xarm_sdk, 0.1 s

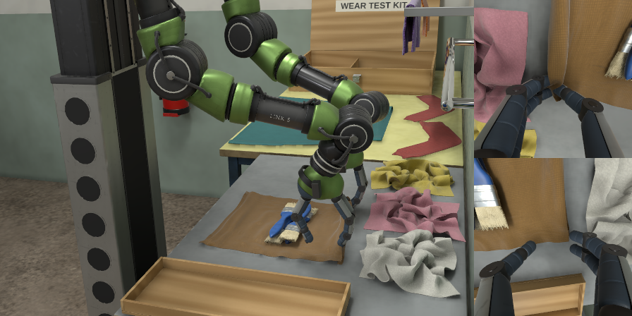R 435 -136 851, 9 0 -100, 100 -1 9, 51, tips 0 -35 146, 12 33 147, -12 33 147. L 449 105 825, 14 0 -99, -99 1 -14, 0, tips 0 6 146, 12 -4 147, -12 -6 147. Base. Camera 628 -1185 1405, -32 89 -34, 95 32 -5
right.set_servo_cartesian([434.9, -135.8, 851.3, 174.9, -0.1, 89.6])
right.set_gripper_position(342)
right.move_thumb(0.0, -34.8, 145.9)
right.move_index(11.5, 32.9, 146.9)
right.move_middle(-11.5, 33.2, 146.9)
left.set_servo_cartesian([448.8, 104.8, 824.9, -172.1, 0.0, -90.5])
left.set_gripper_position(0)
left.move_thumb(0.0, 6.2, 145.7)
left.move_index(11.5, -3.9, 146.9)
left.move_middle(-11.5, -5.7, 147.2)
base.move(0.0, 0.0, 0.0)

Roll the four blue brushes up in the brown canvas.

right.set_servo_cartesian([440.9, -136.9, 846.7, 175.9, -0.1, 89.6])
right.set_gripper_position(193)
right.move_thumb(0.0, -22.4, 145.9)
right.move_index(11.5, 20.4, 146.9)
right.move_middle(-11.5, 20.7, 146.9)
left.set_servo_cartesian([448.9, 104.9, 824.8, -172.1, 0.0, -90.5])
left.move_thumb(0.0, -17.9, 131.6)
left.move_index(11.5, 14.1, 136.9)
left.move_middle(-11.5, 13.5, 136.9)
base.move(0.2, 0.0, 0.0)
